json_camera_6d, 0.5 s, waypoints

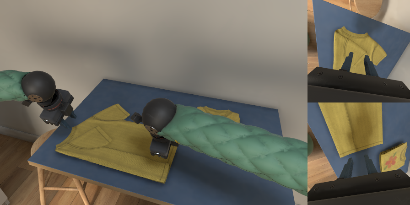R 39 144 711, 11 54 84, 29 -82 49, 35. L -302 66 813, 11 53 84, 29 -82 49, 34. Camera 669, 0 -79 -61
{"right": {"position": [0.039, 0.144, 0.711], "rotation": [-0.952, -0.185, 0.244, 0.286, -0.824, 0.490], "gripper": 0.035}, "left": {"position": [-0.302, 0.066, 0.813], "rotation": [-0.950, -0.191, 0.245, 0.291, -0.824, 0.487], "gripper": 0.034}}

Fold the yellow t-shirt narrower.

{"right": {"position": [0.073, 0.083, 0.784], "rotation": [-0.952, -0.184, 0.244, 0.303, -0.670, 0.677], "gripper": 0.038}, "left": {"position": [-0.216, -0.016, 0.912], "rotation": [-0.952, -0.189, 0.243, 0.305, -0.669, 0.678], "gripper": 0.037}}
